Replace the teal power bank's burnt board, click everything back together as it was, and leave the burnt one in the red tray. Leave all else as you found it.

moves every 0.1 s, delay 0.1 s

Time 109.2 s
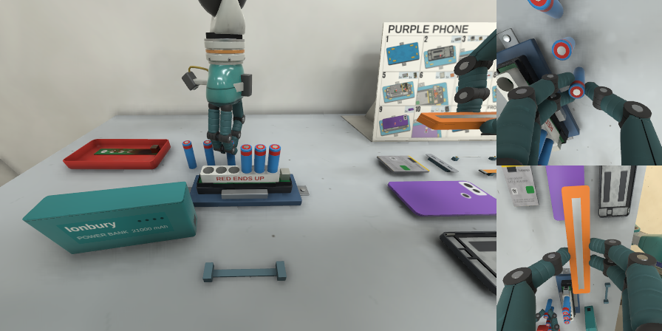C539 R568517293501600500499500400019t500482645i512518646m488518646e629446254 L492545324499600499537502593009t500513645i512486647m488489645e427464296 E500538

L500483499e498487500
L500472498e496480500
L502468490
L507470475
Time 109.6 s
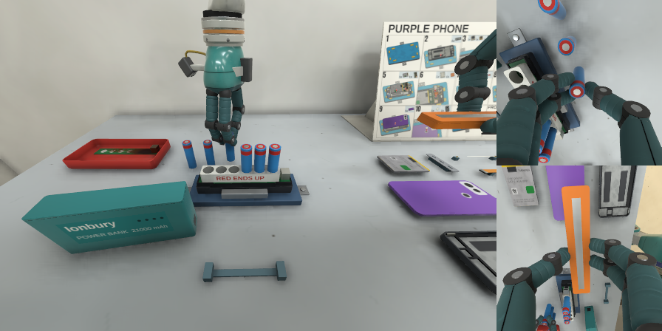C539 R568517293501600500499500400019t500482645i512518646m488518646e629445254 L492537324499600499537501593009t500514645i512486647m488489646e426458296 E500538

L508478466
L507489463
L504497469
L502500479
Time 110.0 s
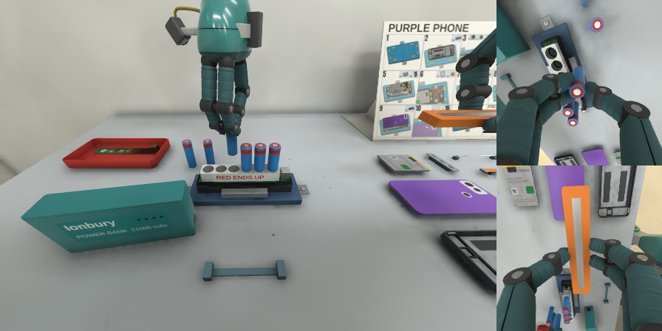C539 R568517293501600500498500400019t500482645i512518646m488518646e629445254 L495528311499600499537501593009t500514646i512486647m488489646e424452296 E500538

L500501489
L500501496
hold
hold
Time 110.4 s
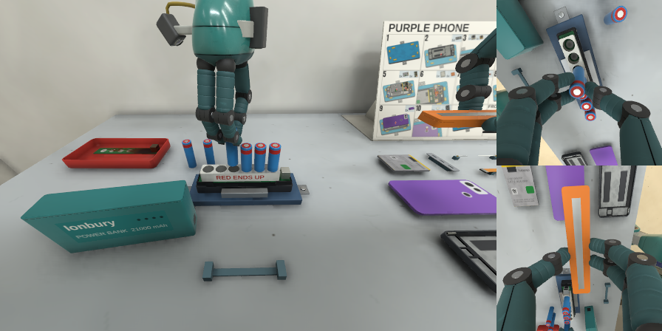C539 R568517293501600500499500400019t500482645i512518646m488518646e629445254 L495528305499600499537502593009t500514646i512486647m488489646e424451295 E500538

hold
L501502499499501499500
L501505499
L500509499
L500512500
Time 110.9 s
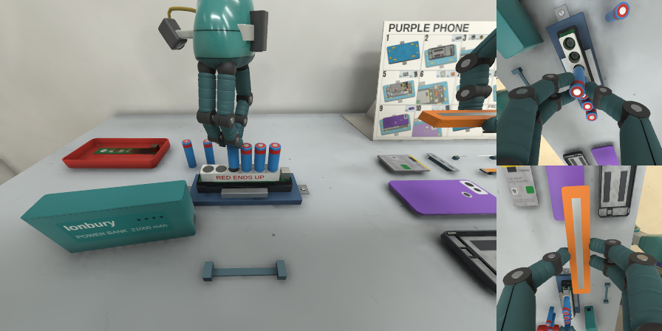C539 R568517293501600500499500400019t500482645i512518646m488518646e629445254 L496529305500600498538502593009t500514646i512486647m488489646e424452296 E500538

L500513500
L500512500
L500507500
hold
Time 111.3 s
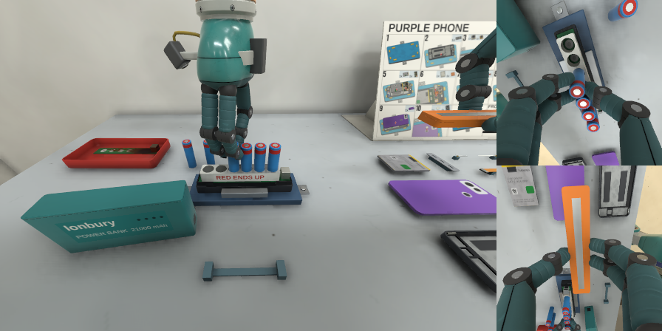C539 R568517293501600500499500400019t500482645i512518646m488518646e629445254 L496534305500600498538502593009t500514646i512486647m488489646e424455296 E500538

hold
Lt500496498i500504498
Lt500499500i500502500m500501500
Lt500501500i500499500m500499500
L500499500t500502500i500498500m500498500
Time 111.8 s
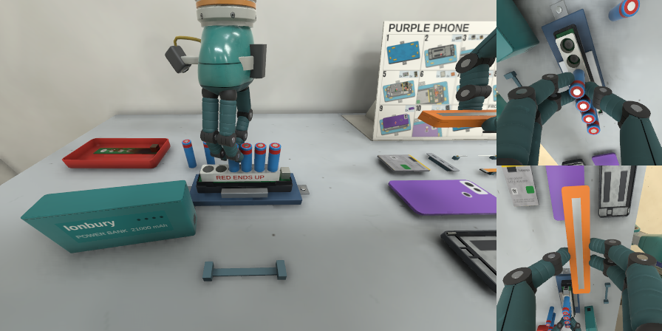C539 R568517293501600500499500400019t500482645i512518646m488518646e629445254 L496535305500600498538502593009t500514646i512486647m488489646e424456296 E500538

L500493500t500503500i500497500m500496500
L499486502t500504500i500496500m500495500
L492482511t500506500i500495500m500493501
L485481521m500494501
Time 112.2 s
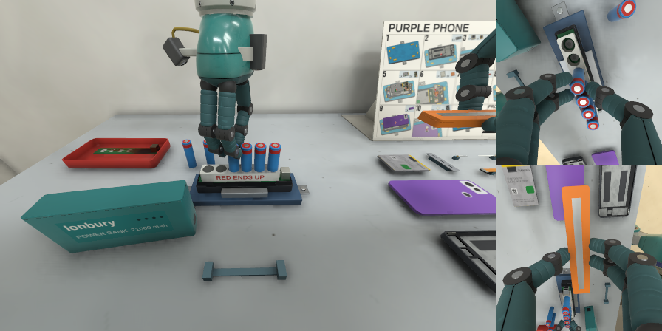C539 R568517293501600500499500400019t500482645i512518646m488518646e629445254 L495532305500600498538502593016t500517646i512483647m488486646e424454296 E500538

L476488532
L471499539m500497500e486499495
L474515535
L481525525
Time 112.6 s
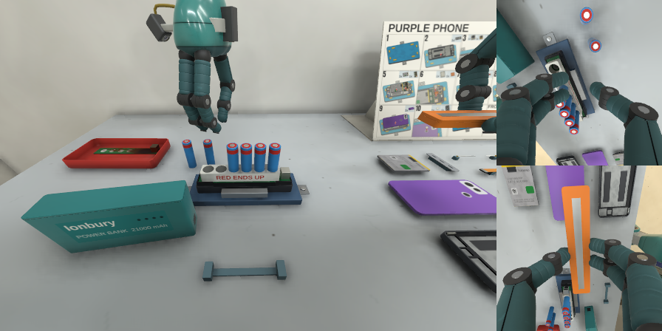C539 R568517293501600500499500400019t500482645i512518646m488518646e629445254 L486527318500600497538503593025t500522646i512479647m488480647e418452294 E500538

L490527512
L497518505
L500510501
hold
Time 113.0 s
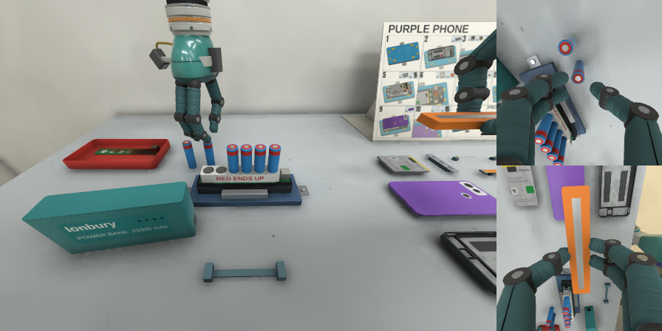C539 R568517293501600500499500400019t500482645i512518646m488518646e629446254 L481537325500600497538502593026t500522646i512479647m488479647e417458294 E500538

hold
hold
L500503499
L501507498500500501500
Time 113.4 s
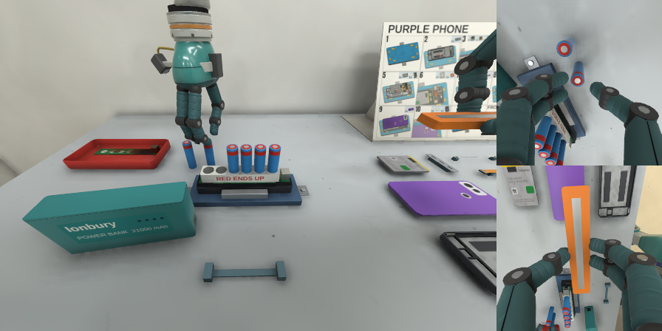C539 R568517293501600500499500400019t500482645i512518646m488518646e629446254 L481538325500600498538502593026t500522646i512479647m488479647e417458294 E500538

L501512498
L500514500t500495500i500506500m500505500
L500512501t500494500
L500509500t500494500i500506500m500505500
